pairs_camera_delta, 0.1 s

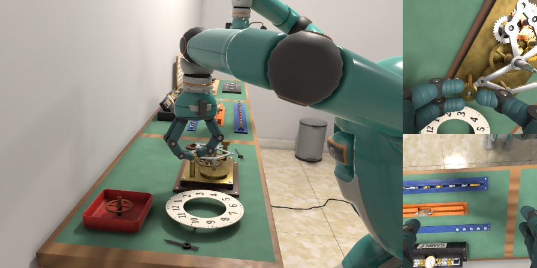R 116 -223 1224, -5 95 30, -8 29 -95, 126, tips 0 -75 146, 12 74 147, -12 74 147. L -17 51 805, -5 95 30, 93 -6 36, 11, tips 0 15 129, 12 -14 131, -12 -13 130. Base. Camera 355, 5 -95 -30

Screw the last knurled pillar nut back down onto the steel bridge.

R: position x=+0 y=+0 z=+0 | L: position x=+0 y=+0 z=+0 rotation rx=-1.4 ry=+27.2 rz=+8.3 grip=-11 thumb thumb_x=+0 thumb_y=-4 thumb_z=-2 index index_x=+0 index_y=+5 index_z=-3 middle middle_x=+0 middle_y=+3 middle_z=-2 | base forward=+0 left=+0 turn_left=+0.0
